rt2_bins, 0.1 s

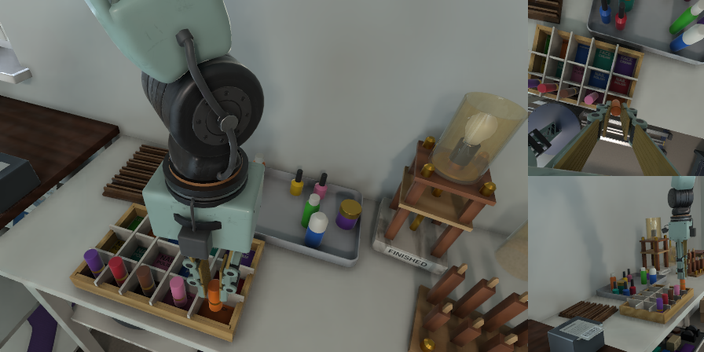R 674 -68 123, 1 0 -100, 68 -73 1, 22. Base. Camera 556 -288 589, 50 55 -67, 79 -61 9

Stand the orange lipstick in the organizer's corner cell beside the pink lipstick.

0 128 128 121 128 128 128 235 128 128 128
